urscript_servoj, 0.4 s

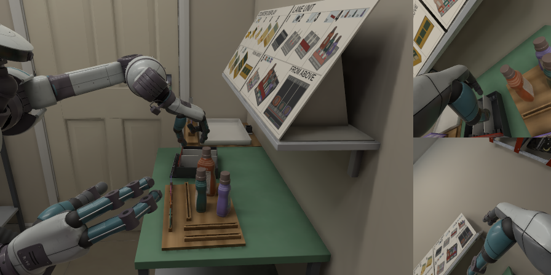R joints 39 19 55 132 -98 52 -132, 544 -509 292, 71 68 17, 60 -72 36, 119, tips 21 -14 152, 30 130 154, 6 130 155. L joints 137 30 -90 115 55 -99 80, 739 16 164, 11 23 -97, -99 -4 -12, 26, tips 21 -26 153, 22 -90 155, 9 -54 92. Torso joints 273. Camera 602 -949 548, 18 92 -36, 98 -18 2
servoj([0.6817, 0.3237, 0.9672, 2.3055, -1.7094, 0.9126, -2.3106]) # right
rq_move(0) # right
set_thumb([0.021, -0.014, 0.152]) # right
set_index([0.030, 0.130, 0.154]) # right
set_middle([0.006, 0.130, 0.155]) # right
servoj([2.3909, 0.5210, -1.5767, 2.0058, 0.9681, -1.7244, 1.3906]) # left
rq_move(199) # left
set_thumb([0.021, -0.026, 0.153]) # left
set_index([0.022, -0.090, 0.155]) # left
set_middle([0.009, -0.054, 0.092]) # left
set_torso([0.273])

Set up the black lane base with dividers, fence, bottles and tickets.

servoj([0.6821, 0.3250, 0.9690, 2.3054, -1.7070, 0.9131, -2.3102]) # right
servoj([2.4666, 0.2633, -1.6136, 1.7651, 1.0483, -1.7962, 1.3626]) # left
set_thumb([0.022, -0.026, 0.153]) # left
set_index([0.022, -0.090, 0.154]) # left
set_torso([0.272])
